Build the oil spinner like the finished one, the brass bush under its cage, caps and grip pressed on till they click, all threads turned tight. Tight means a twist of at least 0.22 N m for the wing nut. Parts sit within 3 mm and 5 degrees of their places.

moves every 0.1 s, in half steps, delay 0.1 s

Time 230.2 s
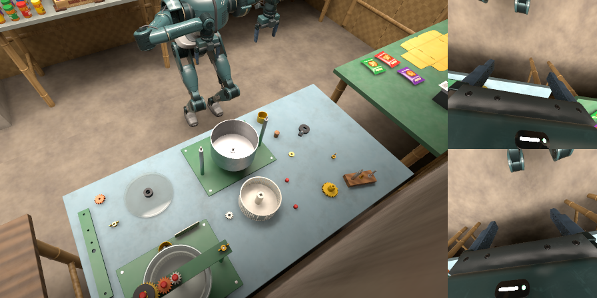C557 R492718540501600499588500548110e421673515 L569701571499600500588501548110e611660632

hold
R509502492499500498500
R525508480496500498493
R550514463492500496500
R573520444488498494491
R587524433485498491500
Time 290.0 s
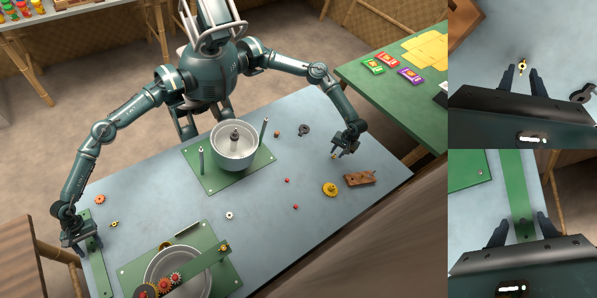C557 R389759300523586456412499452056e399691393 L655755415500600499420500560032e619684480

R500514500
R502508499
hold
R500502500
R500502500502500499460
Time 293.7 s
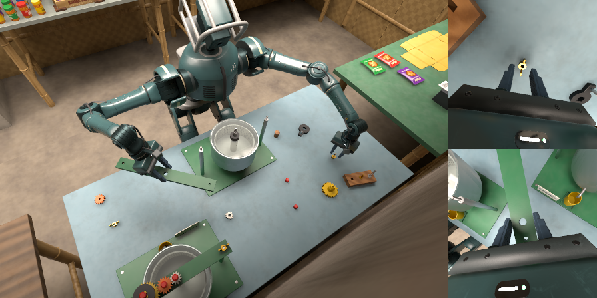C557 R464702358548587488479499402044e385687410 L655755415500600499420500560032e619684480

R600472583502464499500e531456462 Le499500498
R598472580502466499500e536448461
R598472580502466499500e546442458
R598474580502466499500e557440456
R598472580502466499500e567436456
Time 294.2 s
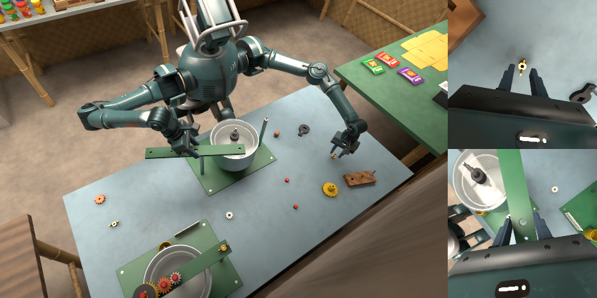C557 R491695380549587504511499401044e394675399 L655755415500600499420500560032e619685480

R595472580502468499500e574438458
R589474575502470499500e576444464
R583474572503470497500e580450469
R576478562503474497500e576458477
R565484553502478499500e570466482
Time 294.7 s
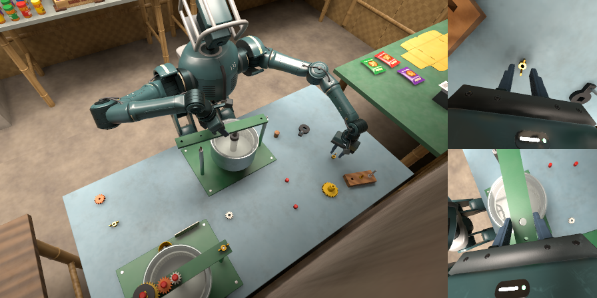C557 R515688400546587518539499408044e414659389 L655755415500600499420500560032e619685480

R554500544502482499500e560478485
R542518536502484499500e546490486
R525532521e525504490
R510534510502496499500e509510492
R503528503
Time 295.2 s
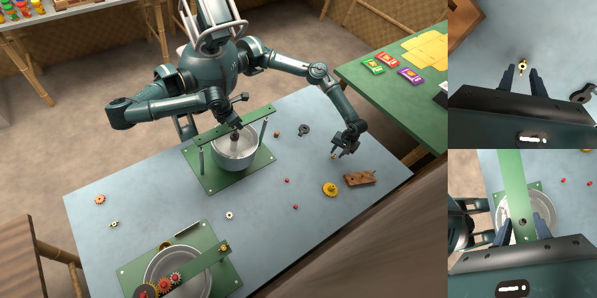C557 R527693410543587524551499414044e429654385 L655755415499600499420500560032e619685480

R500516500
R500506500
hold
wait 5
R498500501
R500506503
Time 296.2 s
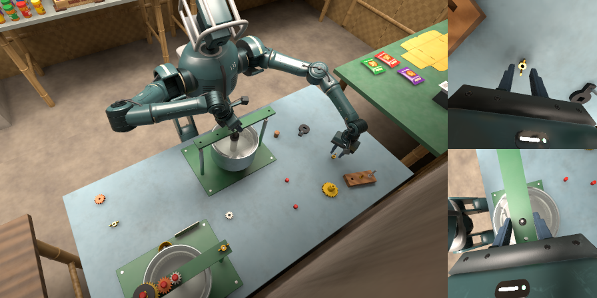C557 R527696410543587525551499414044e429656384 L655755415500600499420500560032e619685480

R498508504
R498508504
R500508503
R498510501
R500510500
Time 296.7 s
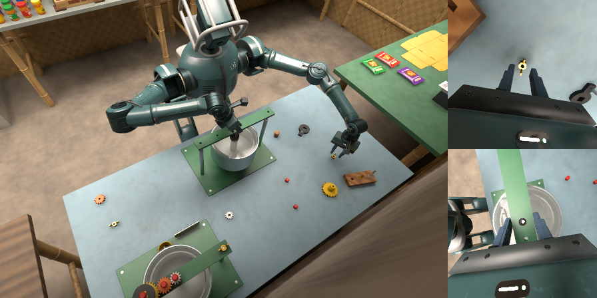C557 R527699411543587525551499414044e429656383 L655755415500600499420500560032e619685480

R500508500
R500508500
R500508500
R500508500
R497508500
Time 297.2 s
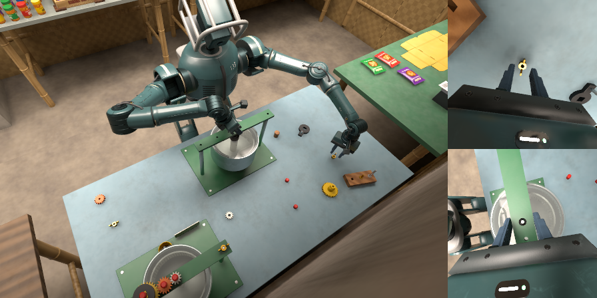C557 R527702411543587525551499414044e429658383 L655755415500600499420500560032e619685480

R497508500
R500510500
R500510500
R500510500
R500508500
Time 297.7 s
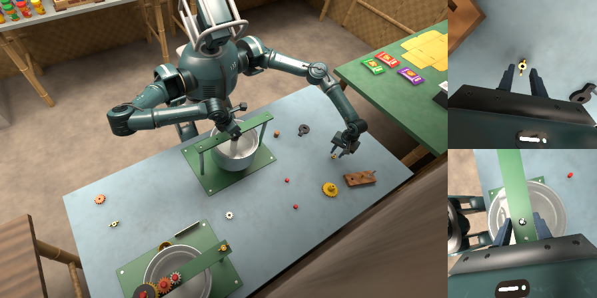C557 R527705411543587525551499414044e429659382 L655755415500600499420500560032e619685480

R500508500
R501508502
R501508502
R500508500
R500506500
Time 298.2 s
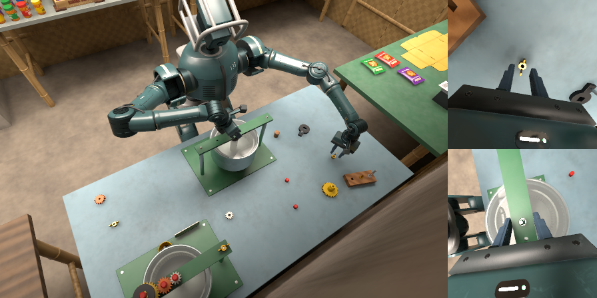C557 R527708411543587525551499414044e429660382 L655755415500600499420500560032e619685480

hold
hold
R500498500
hold
hold
hold
R500500500500500500511
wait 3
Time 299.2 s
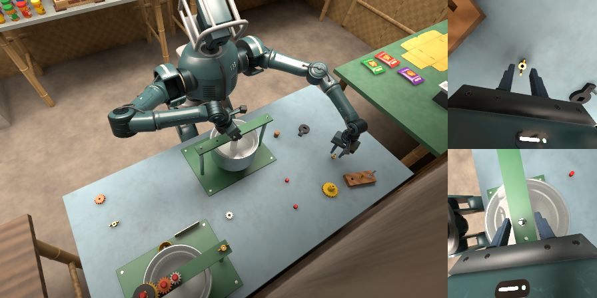C557 R527709411543587525551499414054e429660382 L655755415500600499420500560032e619685480

hold
hold
R500480500
R496458498
R484434490498500501500
R464424475497500505497
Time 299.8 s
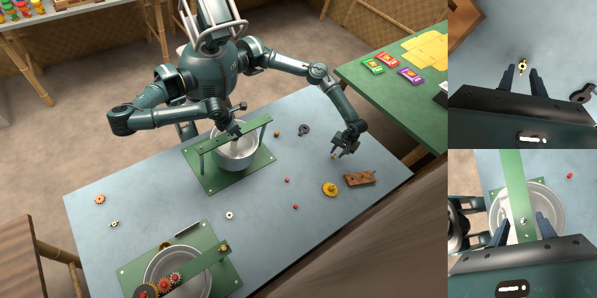C557 R526702410543587525551499414055e429659382 L655755415499600499420500560032e619685480

R432454454495500507500
R407496439495500509500e424526523
R394516429494500512500e419534527
R397520429493500513497e429538526
R396522427492500512500e431544530
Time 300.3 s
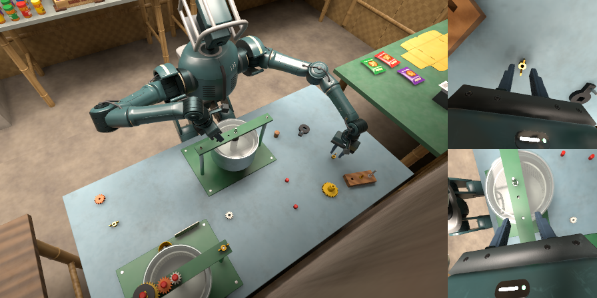C557 R504696395536591521551499414049e413662388 L655755415499600499420500560032e619685480

R393524427492500512500e438544532
R393522427493500513500e448538531
R394522429493502513496
R394522429493502513500
R396520427494500512500
